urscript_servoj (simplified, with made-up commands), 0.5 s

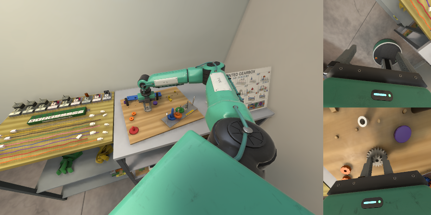R joints 87 62 -101 98 -93 77 67, 579 -394 37, -1 0 -100, -50 -87 0, 27. L joints 110 57 -96 109 104 -97 52, 534 299 267, 0 0 -100, 0 -100 0, 110. Torso joints 638. Base. Head -46 44. Camera 113 -59 583, 50 -51 -70, -72 -70 0
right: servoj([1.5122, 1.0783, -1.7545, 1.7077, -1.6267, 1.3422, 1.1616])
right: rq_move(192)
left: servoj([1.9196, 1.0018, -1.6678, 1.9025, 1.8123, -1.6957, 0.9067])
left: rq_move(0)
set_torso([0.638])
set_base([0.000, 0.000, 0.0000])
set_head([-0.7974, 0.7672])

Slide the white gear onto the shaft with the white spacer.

right: servoj([1.5848, 1.2512, -1.7077, 1.8521, -1.5976, 1.4505, 1.0829])
right: rq_move(215)
set_base([0.000, 0.000, -0.0003])
